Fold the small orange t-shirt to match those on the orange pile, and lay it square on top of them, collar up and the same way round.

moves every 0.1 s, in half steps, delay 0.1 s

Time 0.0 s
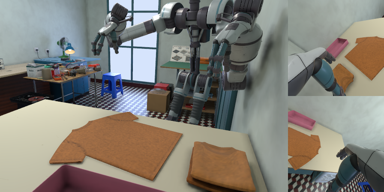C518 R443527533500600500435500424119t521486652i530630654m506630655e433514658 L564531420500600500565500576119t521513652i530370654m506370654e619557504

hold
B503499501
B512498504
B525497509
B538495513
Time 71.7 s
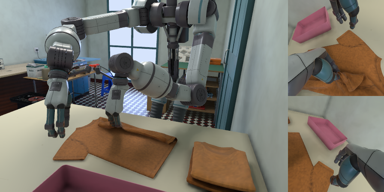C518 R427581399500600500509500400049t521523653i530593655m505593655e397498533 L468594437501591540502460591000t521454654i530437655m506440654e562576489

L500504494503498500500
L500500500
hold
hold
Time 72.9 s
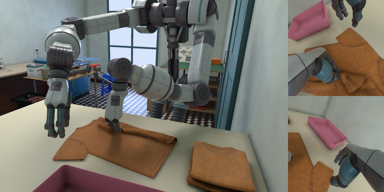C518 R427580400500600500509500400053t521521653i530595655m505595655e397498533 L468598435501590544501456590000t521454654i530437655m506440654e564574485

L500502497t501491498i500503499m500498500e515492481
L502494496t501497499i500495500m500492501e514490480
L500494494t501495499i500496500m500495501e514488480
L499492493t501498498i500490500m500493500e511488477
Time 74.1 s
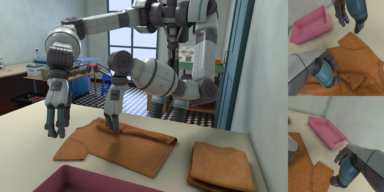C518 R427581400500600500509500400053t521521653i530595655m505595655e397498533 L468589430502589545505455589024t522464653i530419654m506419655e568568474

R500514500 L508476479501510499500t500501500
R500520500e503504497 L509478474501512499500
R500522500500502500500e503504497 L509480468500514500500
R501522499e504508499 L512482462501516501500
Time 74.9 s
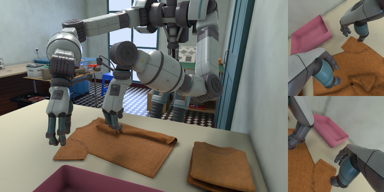C518 R428589400500600500507500400053t521521653i530595655m505595655e398501532 L473581417512589544523454586027t522466653i530418655m506418654e569560464

R500528500 L519488446500516500500
R501526499500502500500 L520492445500514500500
R501528501 L520492445500514500500
R500524500 L520496447500514500500
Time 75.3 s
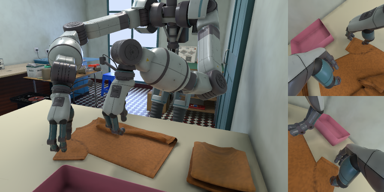C518 R428595399500600500507500400053t521521653i530595655m505595655e399505531 L477579406517588543532453583027t522466653i530418655m506418654e571554458

R500524500 L520496450500512500500
R500520500 L518498454500510500500
R500518500500502500500 L514500461500508500500
L508498476
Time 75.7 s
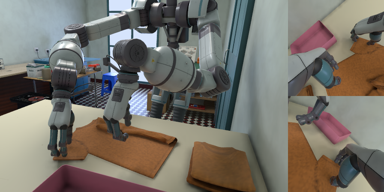C518 R428599400500600500506500400053t521521653i530595655m505595655e401507531 L481578396521588542539453579027t522466653i530418655m506418654e572550454

hold
hold
hold
hold
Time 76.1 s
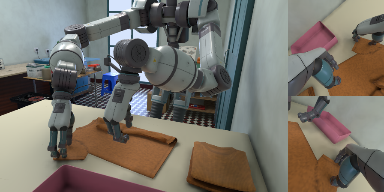C518 R428600399500600500505500400053t521521653i530595655m505595655e401508531 L482578394521588542539453579027t522466653i530418655m506418654e572548453

R500504500
R500506500
R500508500
R500506500
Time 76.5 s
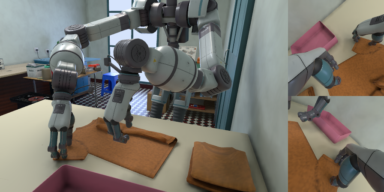C518 R428601399500600500505500400053t521521653i530595655m505595655e401509531 L482578394521588542539453579027t522466653i530418655m506418654e572548453

R500506500
R500506500
R500508500
R501508501
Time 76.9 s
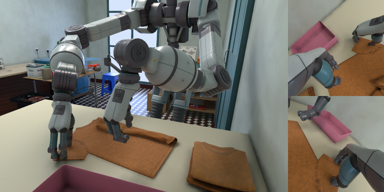C518 R428602399500600500505500400053t521521653i530595655m505595655e402509531 L482578394521588542539453579027t522466653i530418655m506418654e572548453

R501508501m501501500
hold
hold
Rm500501500
R500508500
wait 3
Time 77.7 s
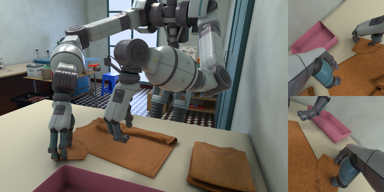C518 R428602399500600499505499400054t521521653i530595655m506595654e402510531 L482578394521588542539453579027t522466653i530418655m506418654e572548453

R500508503t500501500i500499500
R501508504t501507500i500496500m500498500
R500508506t501513499i500492499m500496499
R501508507t501517497i500488498m500494499
R500508508t501515497i500489498m500494499
Rt501511498i500491499m500494500
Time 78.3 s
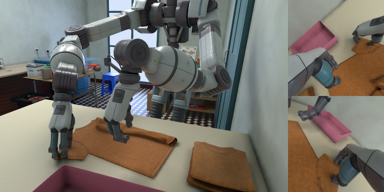C518 R428602400500600499505499400038t522531652i530588654m506592654e401510531 L482578394521588542539453579027t522466653i530418655m506418654e572548453

R498506507t500507499i500494499m500495499
R498506507i500495500m500495500
R497508508t500504500i500495500m500495500
R498508507t500502500
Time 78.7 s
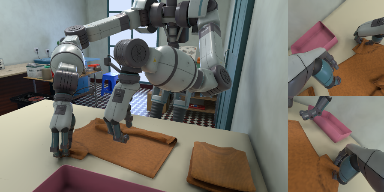C518 R428602401500600499505499400019t522542650i530580652m506585653e401510532 L482578394521588542539453579027t522466653i530418655m506418654e572548453

R498508507t500503500i500496500m500496500
R500508508t500500501
R498510510t500501500m500498500
R498510510t500499500m500498500
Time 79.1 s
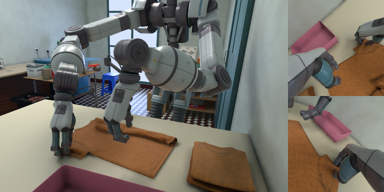C518 R428602402500600499505499400012t523545650i530576653m506580653e400510533 L482578394521588542539453579027t522466653i530418655m506418654e572548453

Rt500503500i500497500m500497500
R497510508
R498510510t500506499i500495499m500497500
R498510510t500507498i500494498m500497499
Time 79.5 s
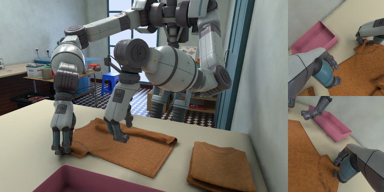C518 R428602403500600499506499400009t523546651i530574653m506577653e400510534 L482578394521588542539453579027t522466653i530418655m506418654e572548453

R500510508t500506498i500494498m500497499
R498508507t500505499i500495499m500497500
R500508508
R500508508i500495499
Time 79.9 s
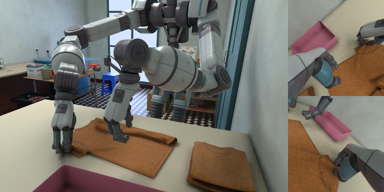C518 R428602404500600499505499400002t523550650i530572652m506574652e399510535 L482578394521588542539453579027t522466653i530418655m506418654e572548453

R498510510t500506499i500494499m500497500
Rt500506498i499493498
R498510510
R498510510t500507498i499492498m500497499
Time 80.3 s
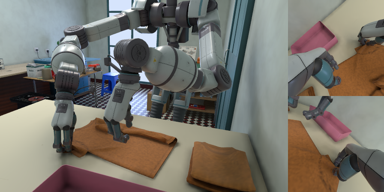C518 R428602405500600499505499400001t523551651i530571653m506572653e399510536 L482578394521588542539453579027t522466653i530418655m506418654e572548453

R497510511i500492498
hold
R497510505t501508497m500497499
Rt501509497i500491497
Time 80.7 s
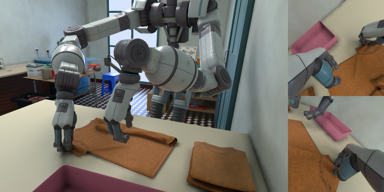C518 R428602406500600499505499400000t522550651i529571653m506571653e398510537 L482578394521588542539453579027t522466653i530418655m506418654e572548453

hold
hold
hold
R498508504
hold
Rm500497499
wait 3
R500496503500502500500
R501490507499504501500
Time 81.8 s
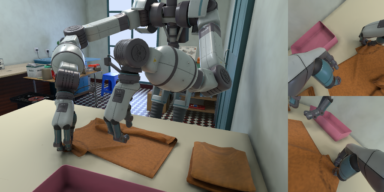C518 R428602406500600499505499400000t523550651i530571653m506570653e398510537 L482578394521588542539453579027t522466653i530418655m506418654e572548453

R502480509497508500500
R504474510497508500500
R505470512497510500500
R506470513496510501500
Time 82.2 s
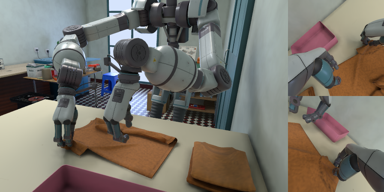C518 R428597408500600497500497400000t523550651i530571653m506570653e396509539 L482578394521588542539453579027t522466653i530418655m506418654e572548453

R508470515494512500500
R507470517494512500500
R510470520493514501500 L500502500
R513472523490516501500
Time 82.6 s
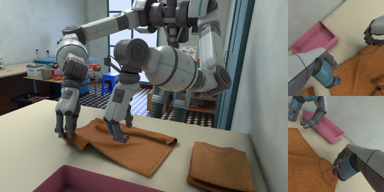C518 R430591411499600493492493401000t523550651i530570653m506570653e393509544 L482578394521588542539453579027t522466653i530418655m506418654e572548453

R513476526489518502500e488512532
R512478529489516502500
R514478528490514504500
R513482526491514502500
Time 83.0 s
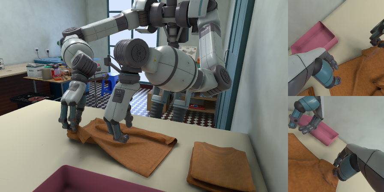C518 R432585416497599485480485403000t523550651i530570653m506570653e390511551 L482578394521588542539453579027t522466653i530418655m506418654e572548453

R514488525493512501500
R510490520493510501500
R506496513496506501500
hold
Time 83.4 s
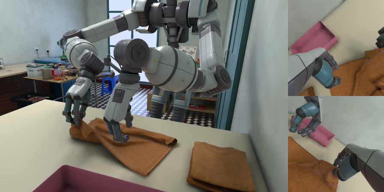C518 R434582420494598480473480406000t522550651i530570654m506570653e389515556 L482578394521588542539453579027t522466653i530418655m506418654e572548453

hold
hold
hold
R500500500
hold
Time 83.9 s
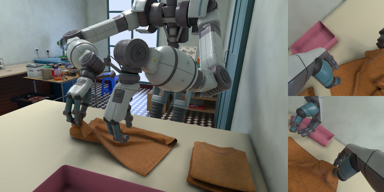C518 R434582420494598480472480406000t522550651i530570654m506570653e390515556 L482578394521588542539453579027t522466653i530418655m506418654e572548453

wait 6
L485504495t500501500i500499500
L469506493t500503500i500496500m500497500
L459510491503502500500t500503500
L461510492i500498500
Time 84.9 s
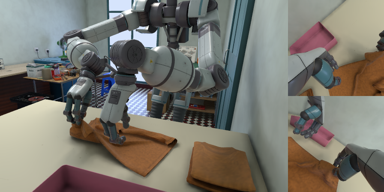C518 R434582420494598480473480406000t522550651i530570654m506570653e390515556 L478579393521588542539453579031t521468653i530416655m505416654e570548453

L466514492
L469514495500500500500
L473514494
L476516497501500499500
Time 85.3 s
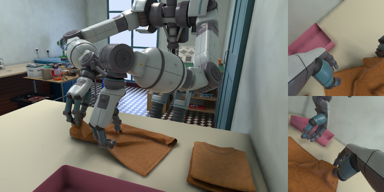C518 R434583420494598481473480406000t522550651i530570654m506570653e389515556 L471582392522587544540451578034t521469653i530415655m505415655e562545452

L479520500
L483520502
L487520503500500500500
L490522506
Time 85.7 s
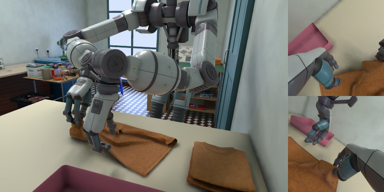C518 R434583420494598481472480406000t522550651i530570654m506570653e390515556 L467586392522587544540450577034t521469653i530415655m505415655e558544453

L493528507
L495532507
L495536507
L497536508
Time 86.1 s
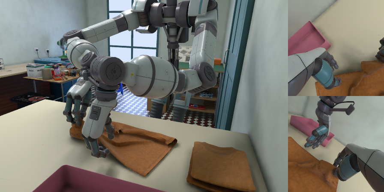C518 R434583420494598480473480406000t522550651i530570654m506570653e390515556 L466591393522587545540450577034t521469653i530415655m505415655e557546454

L498532507
L498524507
L501516510
L503510513
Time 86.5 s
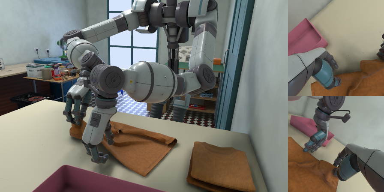C518 R434583420494598480473480406000t522550651i530570654m506570653e389515556 L465597394522587544540450577034t521469653i530415655m505415655e556548456

L509506519
L513502523
L515502526
L514502525
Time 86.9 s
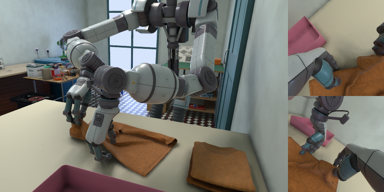C518 R434583420494598480473480406000t522550651i530570654m506570653e389515556 L467598399522587544540451577034t521469653i530415655m505415655e559551458

L513504523
L512502516
L511502509
L511502501
